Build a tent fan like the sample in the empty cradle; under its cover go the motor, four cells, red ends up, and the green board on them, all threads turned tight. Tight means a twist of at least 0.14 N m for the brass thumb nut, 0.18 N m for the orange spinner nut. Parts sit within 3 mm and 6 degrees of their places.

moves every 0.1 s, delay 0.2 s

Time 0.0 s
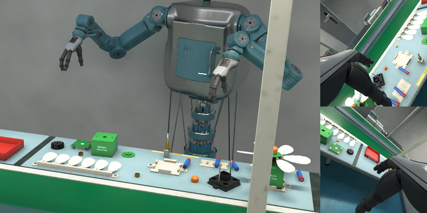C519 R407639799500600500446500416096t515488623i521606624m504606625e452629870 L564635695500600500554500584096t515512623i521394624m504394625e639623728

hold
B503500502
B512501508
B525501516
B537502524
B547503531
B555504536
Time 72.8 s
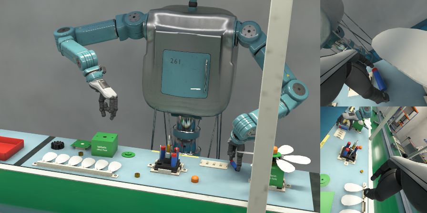C519 R459656680500600500574500433016t515525624i515568626m506544574e406600758 L584702682500600500515500401054t515501624i515406626m507457574e637633697

L500502500
hold
L500501500
hold
hold
hold
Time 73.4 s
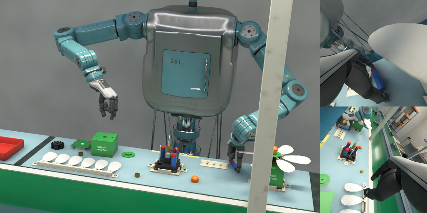C519 R459656680500600500574500433016t515525624i515568626m506544574e406600758 L584703682500600500515500401054t515501624i515406626m507457574e636634697

Lt500495500i500504500
hold
Lt500495500
Lt500495500i499503500
Lt500495500i500503500
Lt500496500i500503500
Lt500496500i500503500
Lt500496500i500503500
Lt500501500i500503500
Lt500498500
Lt500492500i500507500m500500497
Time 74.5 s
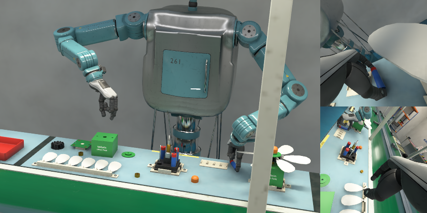C519 R459656680500600500574500433016t515525624i515568626m506544574e406600758 L584703682500600500515500401042t515492624i515414626m507457574e636634697

Lt501486499i501511499
L499496499i501512499m500500497
L497489498t501486499i501513499m500500497
L492485494i501514499m500500497
L484485488500501500500m500500497
L476489482500507500500m500500497
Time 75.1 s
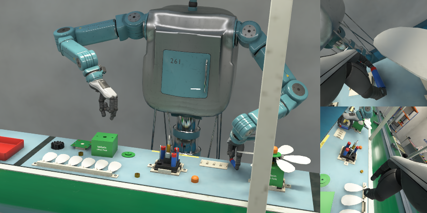C519 R459656680500600500574500433016t515525624i515568626m506544574e406600758 L582699681500600500515500401039t515490624i515415625m507457570e636633696

L470492477500517500500
L466495474500524500500m500500497e454497466
L465498473500526500500e451489462
L468502475500521500500m500500497e454484467
L472505479499511500500e461486476
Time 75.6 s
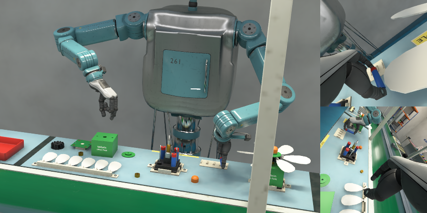C519 R459656680500600500574500433016t515525624i515568626m506544574e406600758 L566696670500600501485501401039t515490624i515415625m507457565e616632682

L480509484499504500500e471492487
L488512491m500499499
L495513496
L498512498
L500509500
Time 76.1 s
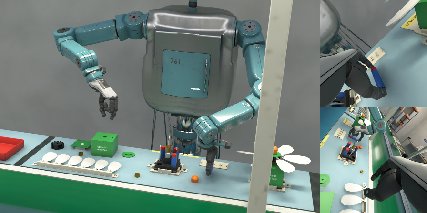C519 R459656680500600500574500433016t515525624i515568626m506544574e406600758 L557700663500600501475501403039t515490624i515415625m507456563e601629676

hold
hold
hold
L500500500t500490500i500510500
Lt500496500i500503500
Lt500501500i500499500
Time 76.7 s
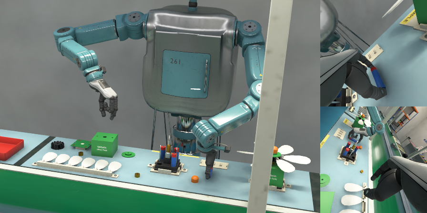C519 R459656680500600500574500433016t515525624i515568626m506544574e406600758 L557703663500600500475500403040t515490624i515415625m507456563e600630677

Lt500501500i500499500
Lt500502500i500499500
Lt500502500i500498500
Lt500506500i500494500m500500502
Lt500506500i500494500m500501506
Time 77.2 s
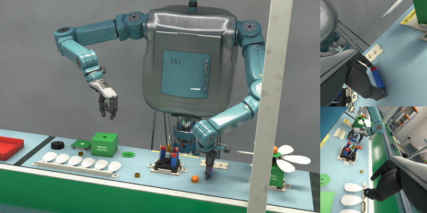C519 R459656680500600500574500433016t515525624i515568626m506544574e406600758 L557703663500600500475500403043t515492625i515413625m507456563e600630677

Lt500505500i500496500m500502507
Lm500501507
Lm500500505
Lm500499504
hold
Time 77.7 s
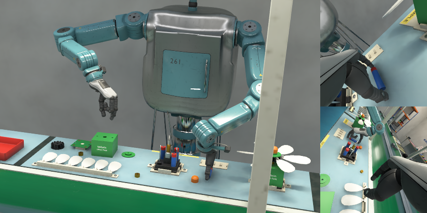C519 R459656680500600500574500433016t515525624i515568626m506544574e406600758 L557703663500600500475500403051t515499625i515407625m507457571e600630677

hold
L500499500
L500491500
L500482500500498500500
L500481500500492500500
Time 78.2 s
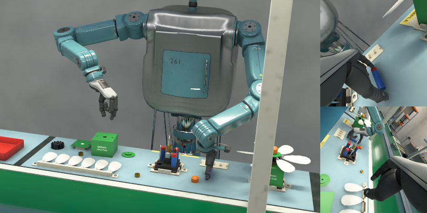C519 R459656680500600500574500433016t515525624i515568626m506544574e406600758 L557701663500600500475500403052t515499625i515407625m507456574e601630677

L500485501500485500500
L500489501500476500500
L500490502500470500500
L501491502500468500500
L501492503500468500500
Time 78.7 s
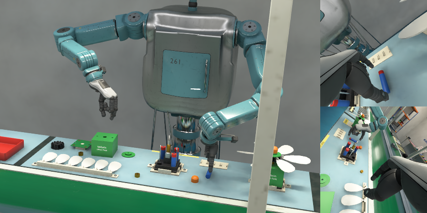C519 R459656680500600500574500433016t515525624i515568626m506544574e406600758 L557694663500600500507500400052t515499625i515407625m507456574e610629678

L501493503501467501500
L501493503500467501500
L501493504500467500500
L501493504500467500500e530498518
L501494505500467500500e529497519
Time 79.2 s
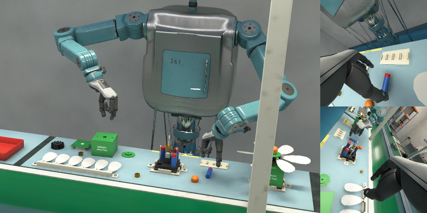C519 R459656680500600500574500433016t515525624i515568626m506544574e406600758 L557690665500600500562500421052t515499625i515407625m507456574e625631685

L502496506500468501500e528497521
L501500506500470501500
L501504505500474501500
L501510503501482500500
L501513501501490500500
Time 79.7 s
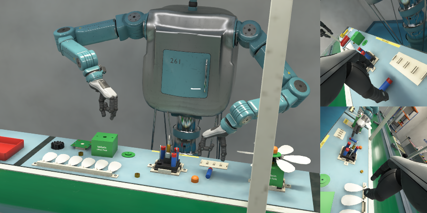C519 R459656680500600500574500433016t515525624i515568626m506544574e406600758 L558689668500600500594500466052t515499625i515407625m507456574e638630695

L500510500500496500500
hold
hold
hold
L500501500t500496500i500506500
L500503500t500490500i500511500
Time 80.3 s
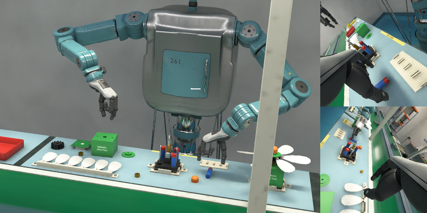C519 R459656680500600500574500433016t515525624i515568626m506544574e406600758 L558692668500600500597500475052t515499625i515407625m507456574e639631697

L500505500t500490500i500512500
L500505500t500490500i500512500
L500506500t500491500i500512500
L500506501t500491500i500507500
L500507501t500491500i500505500
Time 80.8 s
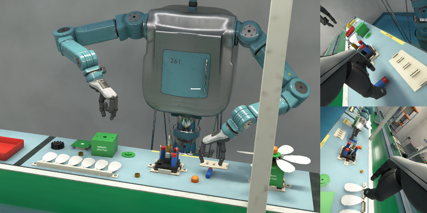C519 R459656680500600500574500433016t515525624i515568626m506544574e406600758 L558695668500600500597500474031t515486625i515424625m507456574e639632697

L500508500t500500499i500504500
L500508500t501496499i501510499m500500498
L500507500t500497500i500502500m500500501
L500507500t500495499i500503499m499500500
L500507500t500500501i500496500m500500501
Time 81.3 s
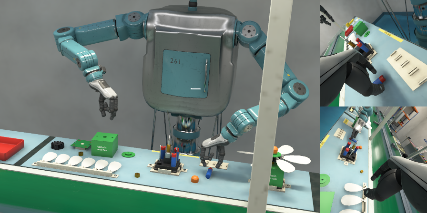C519 R459656680500600500574500433016t515525624i515568626m506544574e406600758 L558698668500600500597500474018t515478624i516434625m507456573e638633698

L500506500t500499500i500497500
L500506500
L500506500t500499500
L500505500
L500503500
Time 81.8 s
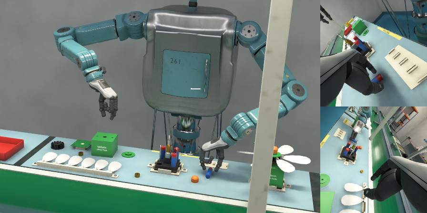C519 R459656680500600500574500433016t515525624i515568626m506544574e406600758 L558702668500600500597500474018t515476624i516430625m507456574e636634698

L500502500
L500502500
L500501500
hold
hold
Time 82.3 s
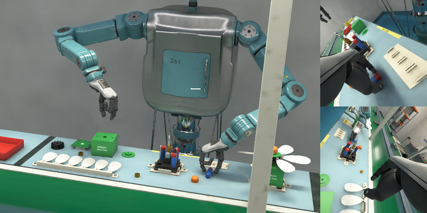C519 R459656680500600500574500433016t515525624i515568626m506544574e406600758 L558703668500600500597500474018t515476624i516430625m507457574e636635698

Lt500495500i500504500
hold
Lt500495500
Lt500496500i500504500
Lt500496500
Lt500496500i500504500
Lt500496500i500504500
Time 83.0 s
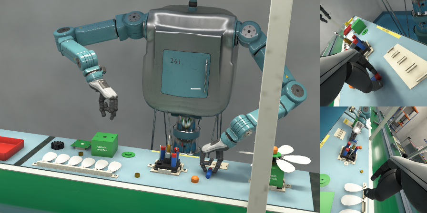C519 R459656680500600500574500433016t515525624i515568626m506544574e406600758 L558703668500600500597500474009t515470624i516435625m507457574e636635698

Lt499500500i500504500
Lt500499499i500501499
Li500500499m500500499
hold
L500499500m500500498
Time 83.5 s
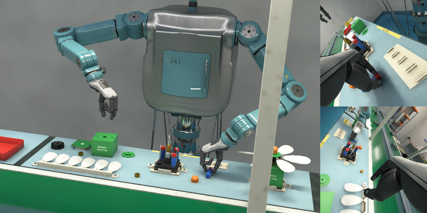C519 R459656680500600500574500433016t515525624i515568626m506544574e406600758 L558703668500600500597500474006t515469624i516438625m507456574e636635698

L500496499
L499492498
L499489496
L499487494
L498486491i500501500
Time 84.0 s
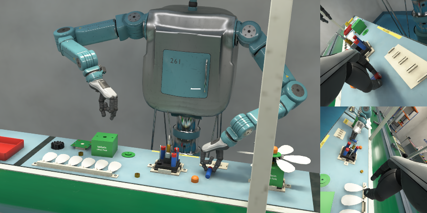C519 R459656680500600500574500433016t515525624i515568626m506544574e406600758 L558701668500600500597500474006t515468624i516437625m507456572e637634698

L497486488
L497487486
L497490484
L496493483t500499500
L496495483
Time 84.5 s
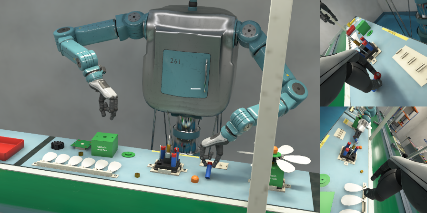C519 R459656680500600500574500433016t515525624i515568626m506544574e406600758 L557694662500600500597500474006t515468624i516437625m507456572e635632694

L497498484
L497500485
L497501490
hold
hold
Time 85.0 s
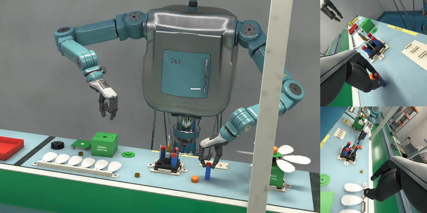C519 R459656680500600500574500433016t515525624i515568626m506544574e406600758 L554692654500600500597500474006t515468624i516437625m507456572e630632690

hold
Lt500495499i500504499
L500499500t500490498i501509498m500500498
L498491500t501486496i502513496m500500497
L493481502500501500500i502513496m500500497
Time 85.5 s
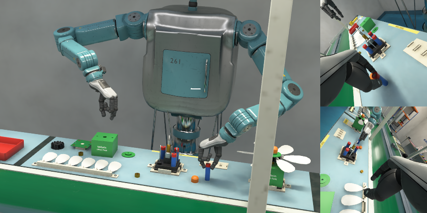C519 R459656680500600500574500433016t515525624i515568626m506544574e406600758 L554692653500600500597500474004t515466624i515438625m507456571e629632690

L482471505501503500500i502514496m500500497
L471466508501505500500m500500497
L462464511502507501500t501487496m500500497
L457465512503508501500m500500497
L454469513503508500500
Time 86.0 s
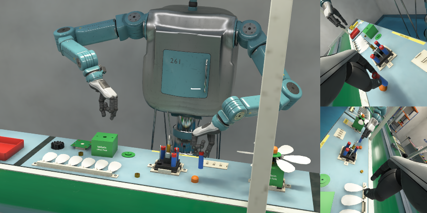C519 R459656680500600500574500433016t515525624i515568626m506544574e406600758 L543678657500600502595501468004t515466624i515439625m507456567e624630684

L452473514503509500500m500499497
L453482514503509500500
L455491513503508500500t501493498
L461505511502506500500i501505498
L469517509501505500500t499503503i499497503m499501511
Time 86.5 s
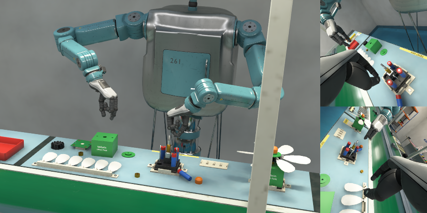C519 R459656680500600500574500433016t515525624i515568626m506544574e406600758 L517666666501600507588503453000t516458622i517447623m507455563e603629676

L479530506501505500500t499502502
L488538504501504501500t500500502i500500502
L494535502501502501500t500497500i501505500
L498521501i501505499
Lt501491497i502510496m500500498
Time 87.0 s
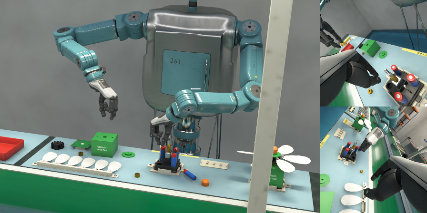C519 R459656680500600500574500433016t515525624i515568626m506544574e406600758 L509681669501600509585504447000t515459625i516445626m506456574e591633679

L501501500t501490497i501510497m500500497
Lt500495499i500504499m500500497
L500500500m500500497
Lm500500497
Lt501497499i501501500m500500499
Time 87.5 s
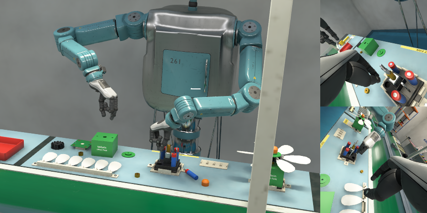C519 R459656680500600500574500433016t515525624i515568626m506544574e406600758 L509683669501600509585504447000t514459625i517449626m506456570e591633680

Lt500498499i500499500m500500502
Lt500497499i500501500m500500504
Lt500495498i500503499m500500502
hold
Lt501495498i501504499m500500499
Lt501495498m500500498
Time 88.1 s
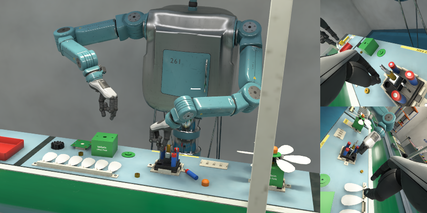C519 R459656680500600500574500433016t515525624i515568626m506544574e406600758 L509683669501600509585504447000t514459625i517448626m506456572e591633680

Lm500500498
Lm500500498
hold
Lm500500499
L500499500t501496499i501503499
L502492500500499500500t500502499i500498500m500500501
L505486499500497500500t500512500i498484502m500500503
L514486498499490500500t500517500i498480501m500500505
L522490497499483500500t500515500i498479501
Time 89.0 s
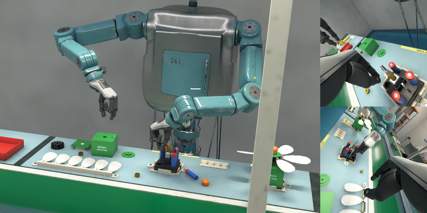C519 R459656680500600500574500433016t515525624i515568626m506544574e406600758 L510680669501600509585504448000t515461624i518449626m506456569e593633679

L528496496498475500500
L530500495498471500500i499496498m500500501
L530504495497469499500
L528507496498468499500
L526511496498468499500t500499500
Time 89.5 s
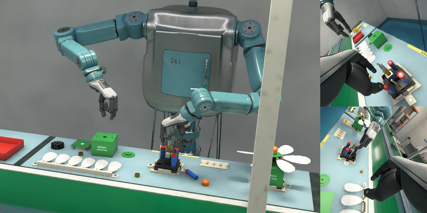C519 R459656680500600500574500433016t515525624i515568626m506544574e406600758 L522677666498600506599503485020t515477624i515428626m506456574e614636685

L525515497498468498500
L523520497498470498500
L519525497498474498500
L511525498499483499500
L504521499
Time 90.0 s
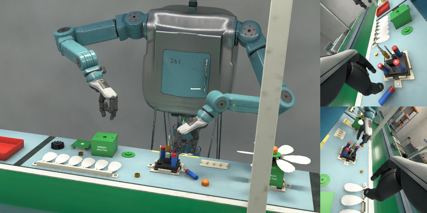C519 R459656680500600500574500433016t515525624i515568626m506544574e406600758 L535685664499600501592500540019t515477624i515429625m506456574e625642699

L501513499499498499500
hold
L500501501500500500500
L500500501
hold
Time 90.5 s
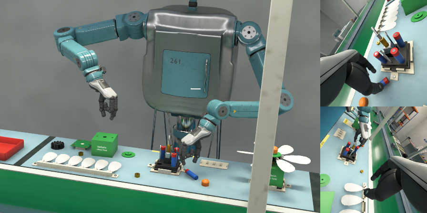C519 R459656680500600500574500433016t515525624i515568626m506544574e406600758 L537692663500600500587500550019t515477624i515429625m506456574e625644702

L500503499
L500509499
L500515500
L500519501
L500519501
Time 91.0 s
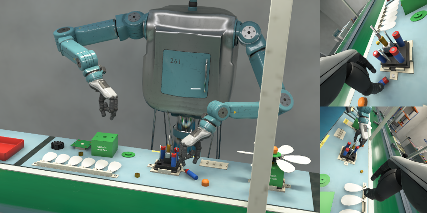C519 R459656680500600500574500433016t515525624i515568626m506544574e406600758 L537695663500600500587500549019t515477624i515429625m506456574e625645703

L500517500
L500511500
L500505500
hold
hold
